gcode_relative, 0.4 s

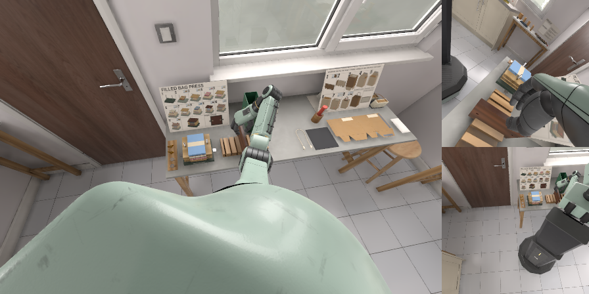R 608 248 905, 6 -1 -100, -66 75 -5, 27, tips 19 33 149, 31 79 150, 8 79 150, -13 48 80. Base. Head 34 60. Camera 86 37 1661, 42 28 -86, 56 -83 0

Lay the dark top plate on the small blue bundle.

G91 G1 X6.0 Y-6.7 Z-2.2 A4.2 B-0.3 C1.9 S26.4
